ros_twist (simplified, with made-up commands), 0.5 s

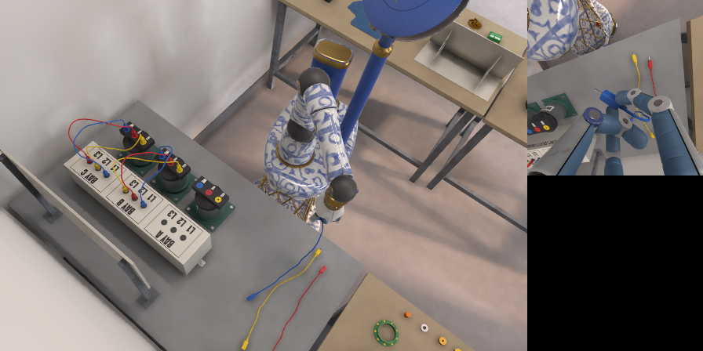R 375 193 297, -10 -5 -99, 88 46 -11, 20, tips 0 28 100, 11 3 143, -14 3 145. Base. Camera 963 143 1488, -47 -13 -87, -42 91 8

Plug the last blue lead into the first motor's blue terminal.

twist: {linear: {x: -0.073, y: -0.199, z: 0.038}, angular: {x: 0.17, y: -0.25, z: 0.33}}
gripper: {position: 0.004}
thumb: {thumb_x: 0.000, thumb_y: 0.000, thumb_z: 0.000}
index: {index_x: 0.000, index_y: 0.000, index_z: 0.000}
middle: {middle_x: 0.000, middle_y: 0.000, middle_z: 0.000}
cmd_vel: {linear: {x: 0.000, y: 0.000}, angular: {z: 0.000}}
